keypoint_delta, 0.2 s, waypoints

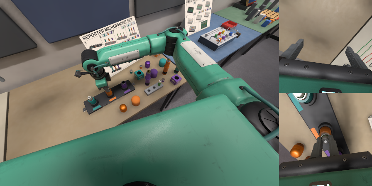R -196 475 309, 1 100 1, -30 0 95, 18. L -554 271 171, 0 100 -1, -58 -1 -82, 110. Base. Camera 569, 0 86 50, 100 0 0

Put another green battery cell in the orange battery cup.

R500501500504500486495500512 L500500500 B500500500
